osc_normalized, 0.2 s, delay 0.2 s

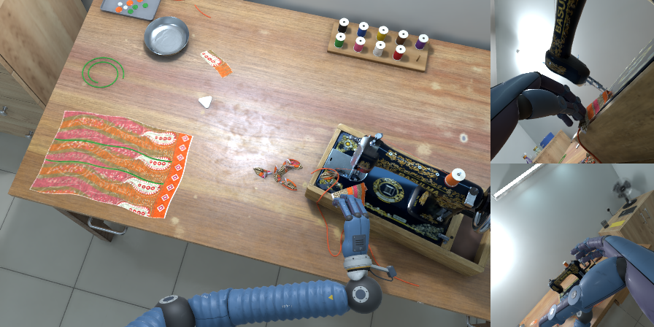R 660 -103 496, 14 99 -6, 99 -14 0, 116, tips 15 -27 139, 23 111 142, 6 111 142, -11 111 137. L 878 363 104, 22 80 -55, -36 -45 -81, 0, tips 15 -40 143, 23 -46 142, 6 -45 143, -10 -42 138. Camera 512 182 1337, 15 31 -94, 86 -50 -2

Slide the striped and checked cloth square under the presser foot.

[0.000, 0.000, 0.000, 0.000, 0.000, 0.000, -1.00, 0.000, 0.000, 0.000, 0.000, 0.000, 0.000, 0.000, 0.000, 0.000, 0.000, 0.000, 0.000, -0.006, 0.020, 0.003, 0.016, 0.015, 0.031, 1.00, 0.000, 0.000, 0.000, 0.000, 0.000, 0.000, 0.000, 0.000, 0.000, 0.000, 0.000, 0.000]
